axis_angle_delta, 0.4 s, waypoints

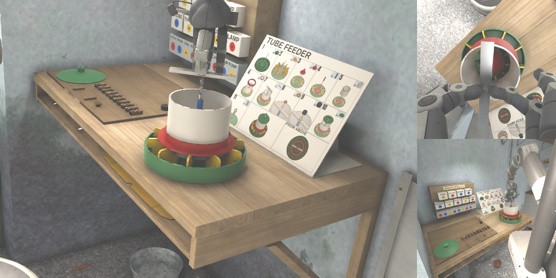R 701 2 1078, -3 -12 -99, 13 98 -12, 12, tips 0 -21 158, 30 95 176, 0 15 160, -30 95 176. Camera 703 -1223 1433, 2 92 -40, 100 2 10

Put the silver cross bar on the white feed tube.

position: 0.0 0.0 -1.0; gripper: 0.0; thumb: 0.0 0.9 -0.4; index: 0.0 0.0 0.0; middle: 0.0 -1.3 -0.8; ring: 0.0 0.1 0.0
